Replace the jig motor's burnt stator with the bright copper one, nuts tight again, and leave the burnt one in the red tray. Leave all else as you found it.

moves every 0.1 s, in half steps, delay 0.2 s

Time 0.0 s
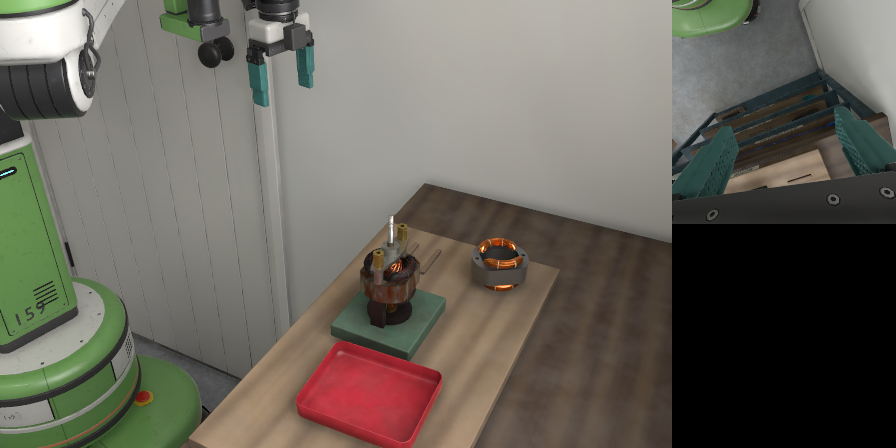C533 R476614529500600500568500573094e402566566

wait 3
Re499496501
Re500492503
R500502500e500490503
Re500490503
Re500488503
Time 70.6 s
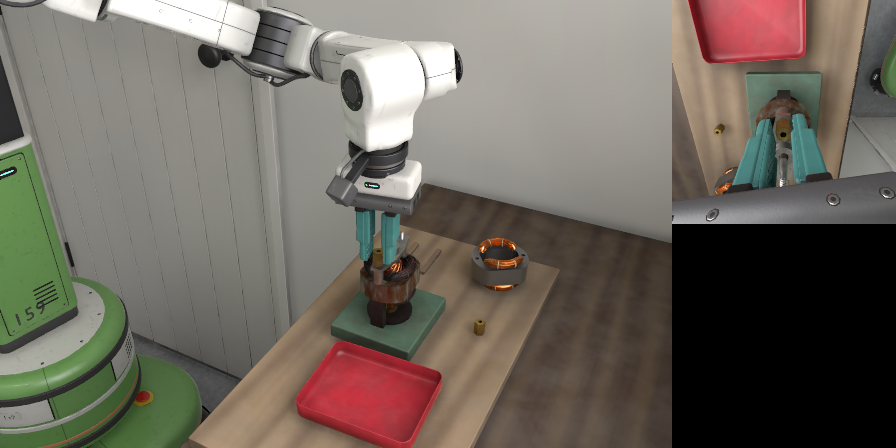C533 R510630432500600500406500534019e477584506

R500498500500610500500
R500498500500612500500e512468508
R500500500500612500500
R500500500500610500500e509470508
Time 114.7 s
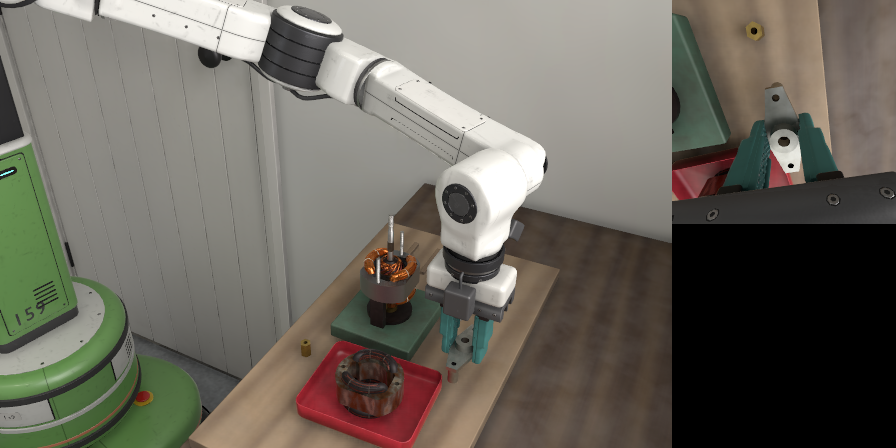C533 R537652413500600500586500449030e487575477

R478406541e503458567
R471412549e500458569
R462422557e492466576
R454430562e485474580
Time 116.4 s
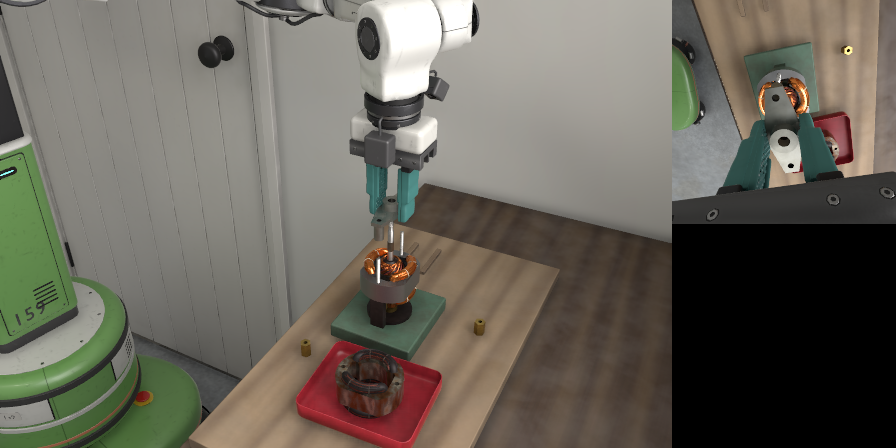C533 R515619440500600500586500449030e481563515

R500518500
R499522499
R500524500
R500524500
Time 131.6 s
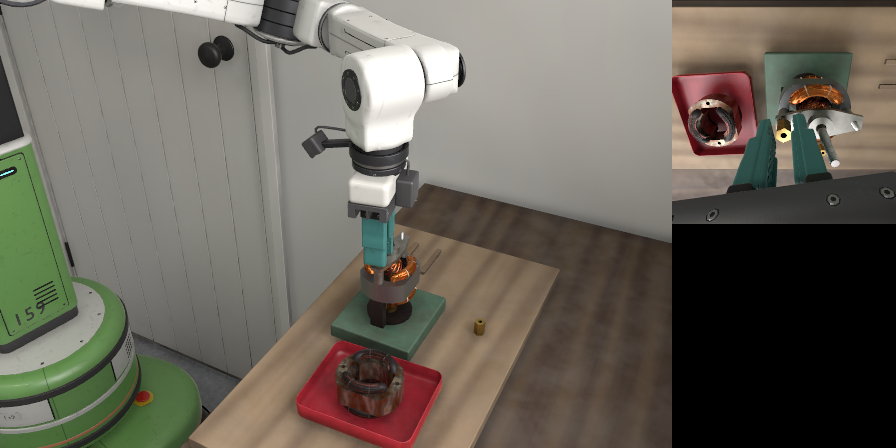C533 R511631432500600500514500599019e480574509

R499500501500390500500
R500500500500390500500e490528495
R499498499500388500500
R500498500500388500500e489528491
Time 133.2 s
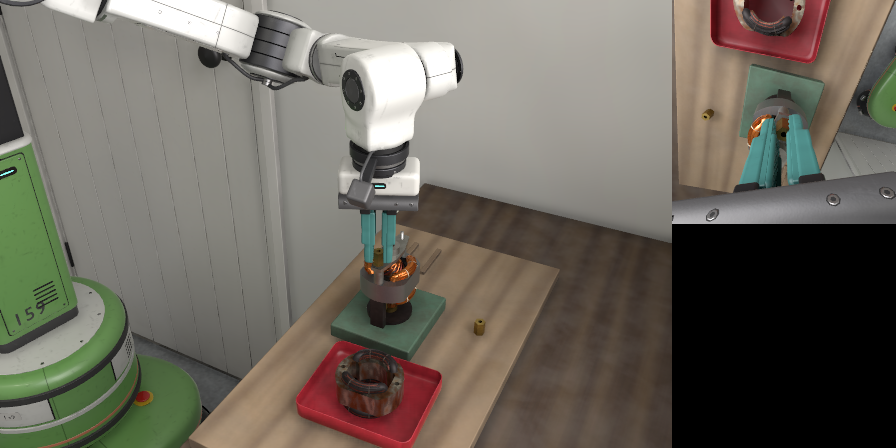C533 R511631432500600500400500510012e476586506

R499500499500586500500
R500500500500606500500e514466509
R500498500500610500500
R500500500500612500500
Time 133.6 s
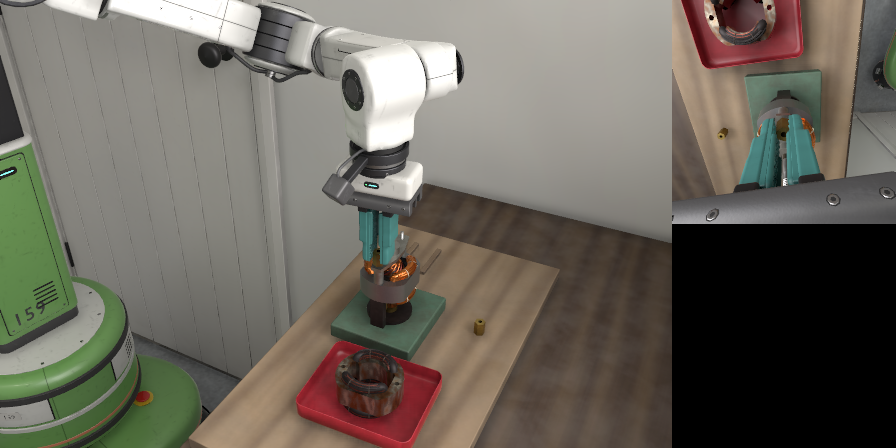C533 R511631432500600500413500549012e477583507

R499500499500612500500e509470508
R499500499500612500500
R497500500500610500500
R497500500500610500500e508474506
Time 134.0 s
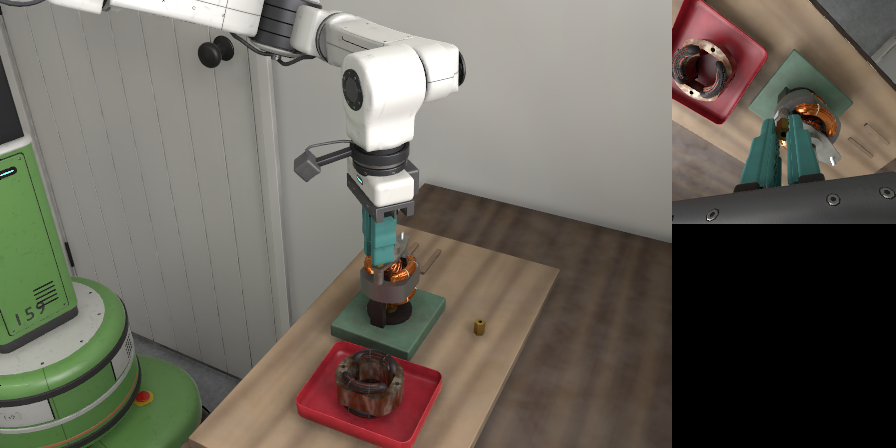C533 R511631432500600500475500597012e479576508

R497500500500612500500
R499500501500612500500
R499500501500612500500e507474502
R499500501500610500500
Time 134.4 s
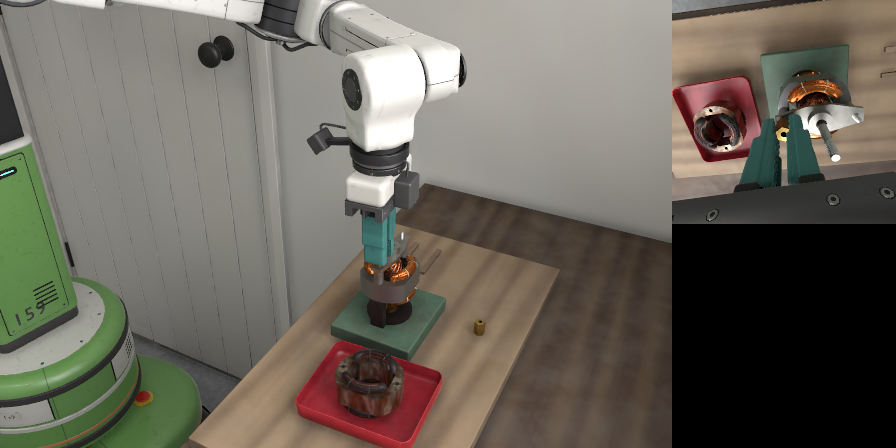C533 R511631432500600500561500579012e482570509

R499500501500610500500
R499500501500612500500e505478503
R499500501500612500500
R499500501500612500500
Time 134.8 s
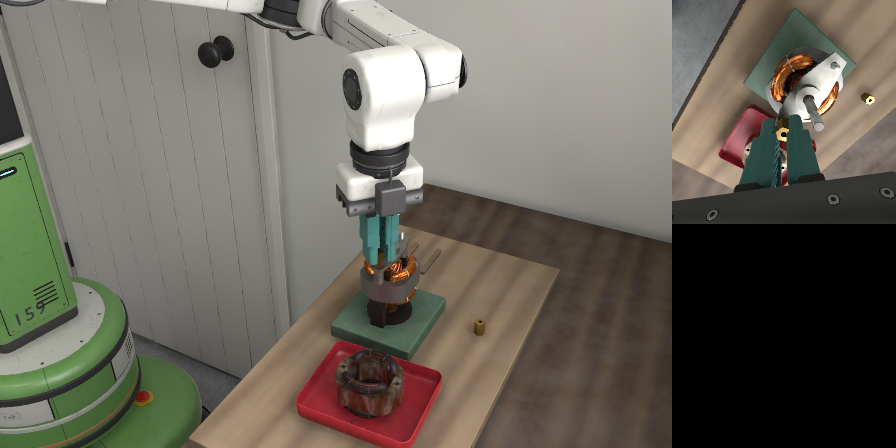C533 R511631432500600500598500521012e482566510

R499500501501610499500e504482499
R499500501499610499500
R500500500500612500500
R500500500500612500500e504484499
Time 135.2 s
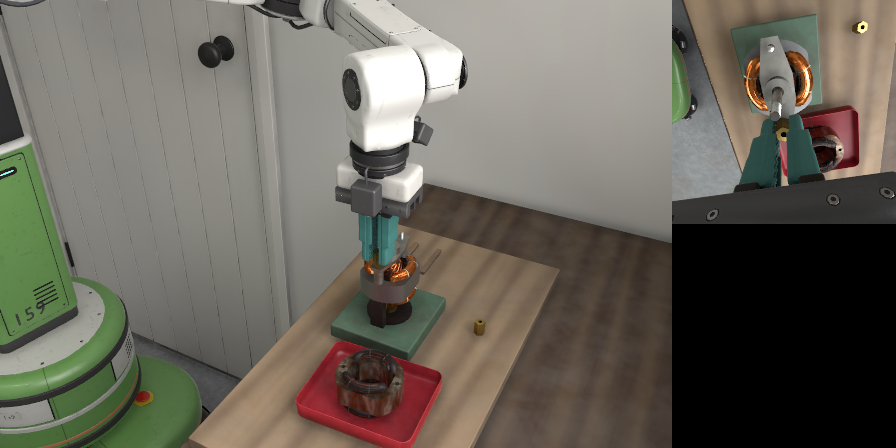C533 R511631432500600500583500444012e484562509

R500500500500610500500
R500498500500610500500e504482499
R500498500499612499500
R500500500499612499500
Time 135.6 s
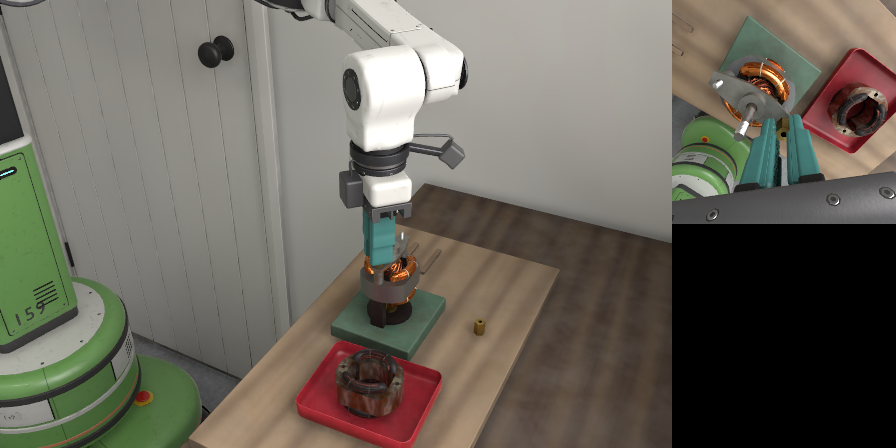C533 R511631432500600500508500400012e485558509

R500500500499604499510e503486497
R500498500500566500507
R500498500500526500500
hold
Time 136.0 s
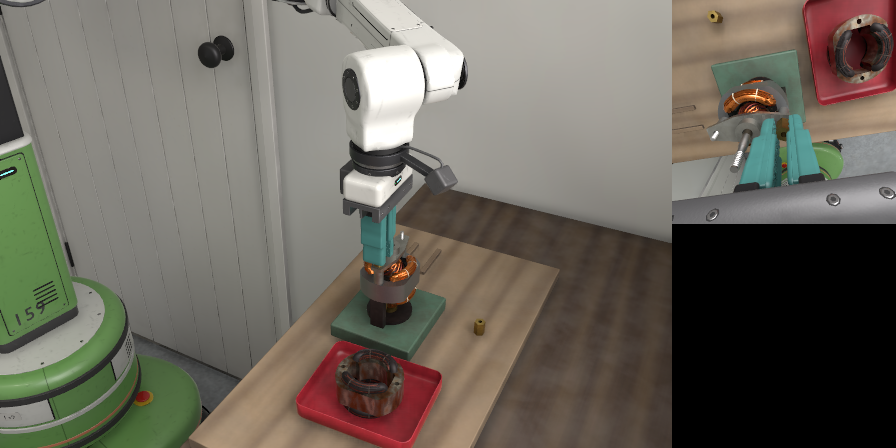C533 R511631432500600500445500416012e485556509

hold
R500500500
hold
hold
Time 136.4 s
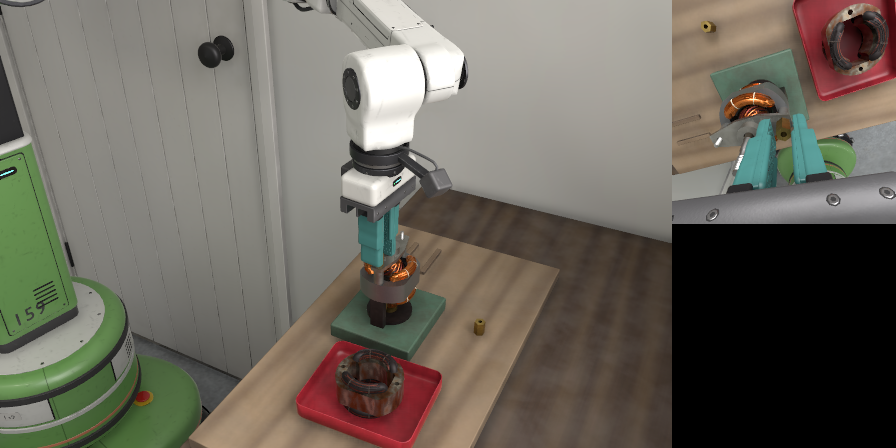C533 R511631432500600500441500419019e485556509

R500500500500456500500
R500500500500410500500
R499500501500390500500e497512503
R499498501501390499500
R500498500501388499500
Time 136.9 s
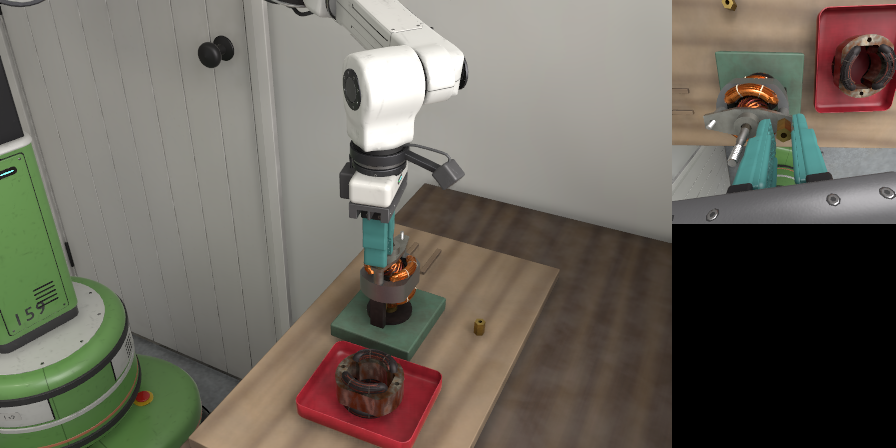C533 R511631432500600499479499402019e485557509

R499500499500388500500e497514500
R500500500500388500500
R500498500500390500500e497510503
R500500500500390500500
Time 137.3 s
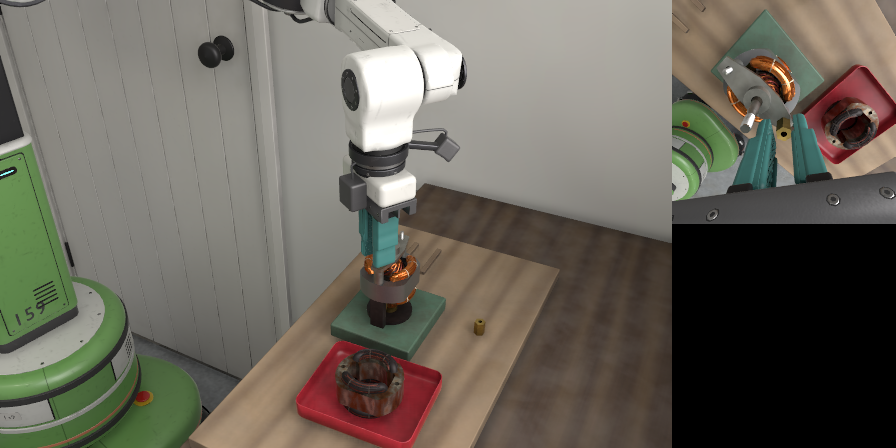C533 R510631432500600500556500417019e484560509

R500498500500388500500
R500500500500388500500e496516501
R499500501500390500500
R499500501500390500500
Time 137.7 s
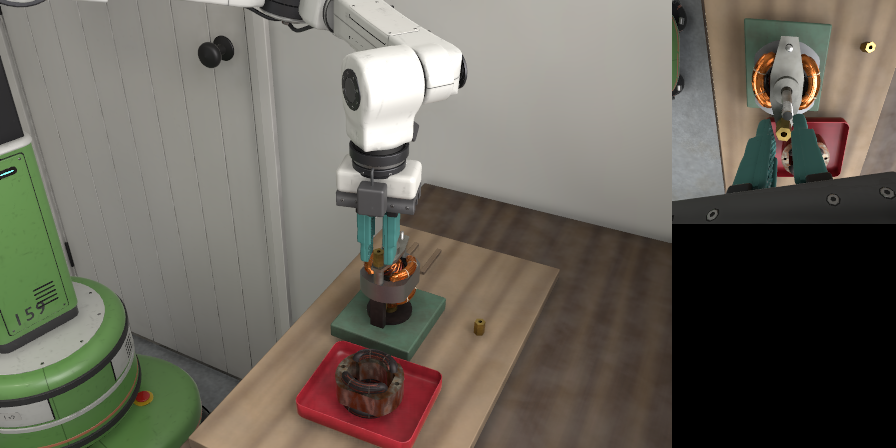C533 R511631432500600500600500493019e483564509

R500498500500388500500e494520500
R500498500500388500500
R500500500500388500500e494518500
R500500500500390500500
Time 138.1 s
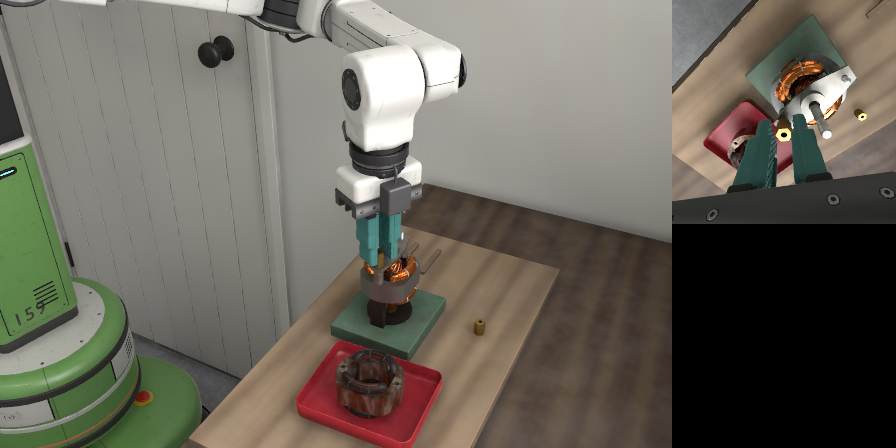C533 R511630432500600500574500567019e482568509

R500498500500390500500
R499500499500388500500e493524498
R499500499500388500500
R500498500500390500500
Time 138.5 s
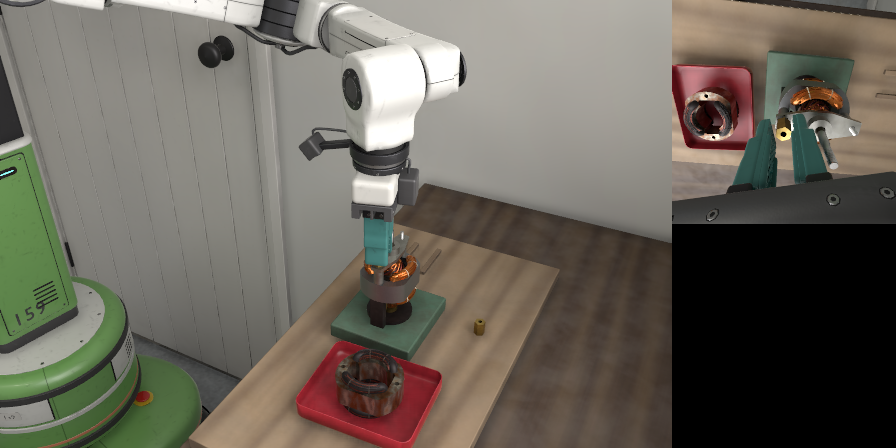C533 R511631432500600500503500600019e480573509

R500500500500390500500e490526495
R500500500500388500500
R499500501500388500500
R497500500500390500500e489530494
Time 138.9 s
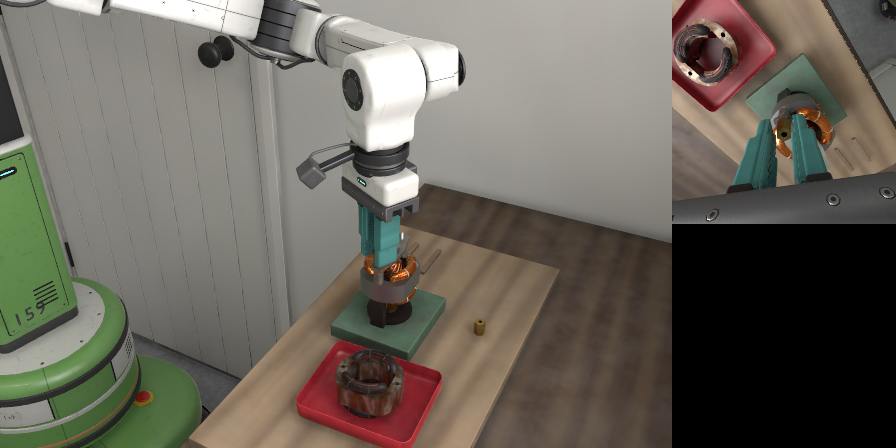C533 R511631432500600500438500579019e479578508

R500498500500396500500
R500498500501434499500
R500500500500474500500
hold
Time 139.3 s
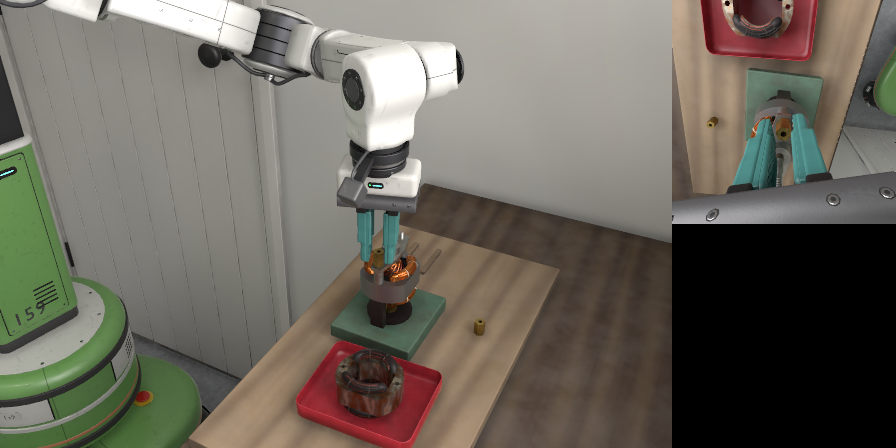C533 R510631432500600500401500512019e476585506

R500500500500500500481
hold
hold
hold
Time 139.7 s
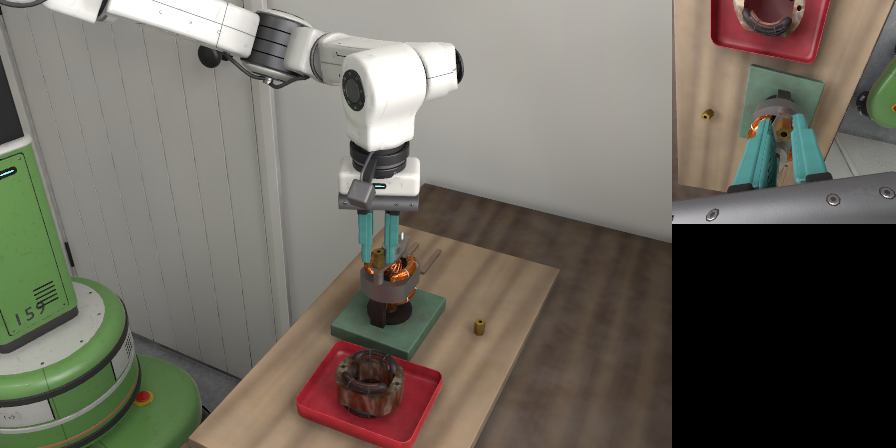C533 R511631432500600500400500510015e476585506

hold
hold
R500498500500508500500
R500498500500544500500e505482506
R500498500500586500500
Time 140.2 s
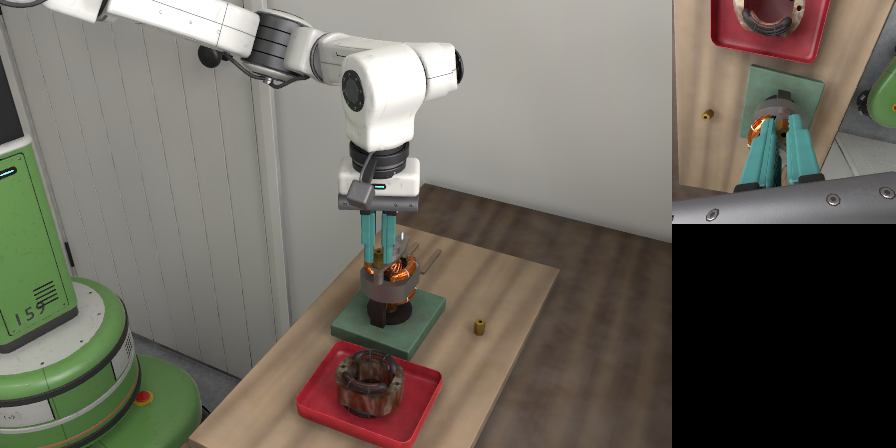C533 R511631432500600500400500510012e476585506

R500498500500606500500
R500498500500610500500e512468511
R500498500500612500500
R500498500500612500500
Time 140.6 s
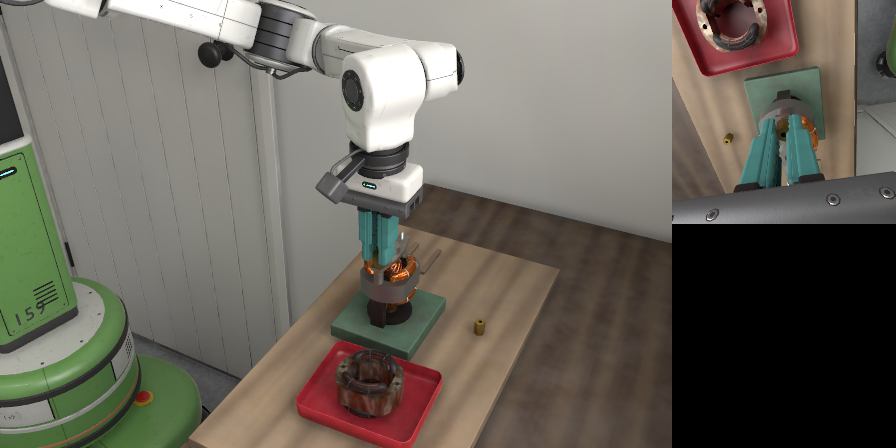C533 R511631432500600500418500557012e478581507

R500498500500610500500e509470508
R500498500500610500500
R500498500500612500500
R500498500500612500500e508472503
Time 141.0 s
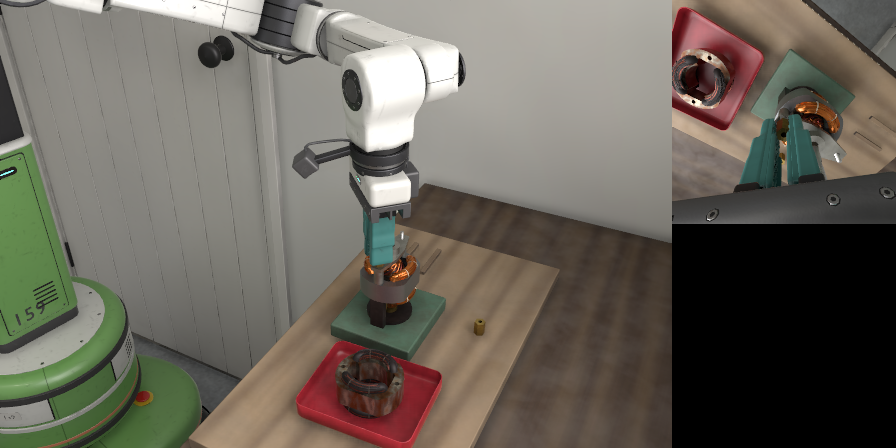C533 R511631432500600500484500599012e480575509

R500498500500612500500
R500498500500610500500
R500498500500610500500e507476502
R500498500500612500500
